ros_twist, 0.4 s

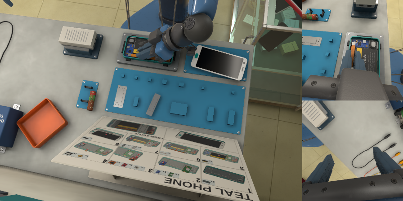R 521 -271 1046, 8 5 -100, 97 -25 7, 94. L 411 120 881, 28 -69 -67, -96 -22 -17, 11. Base. Camera 698 357 1620, -20 -19 -96, -41 91 -9

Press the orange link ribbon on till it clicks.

right_twist: {linear: {x: 0.000, y: 0.000, z: 0.000}, angular: {x: 0.00, y: 0.00, z: 0.00}}
right_gripper: {position: 0.094}
left_twist: {linear: {x: 0.001, y: -0.001, z: 0.010}, angular: {x: -0.02, y: 0.02, z: 0.15}}
left_gripper: {position: 0.012}
cmd_vel: {linear: {x: 0.000, y: 0.000}, angular: {z: 0.000}}
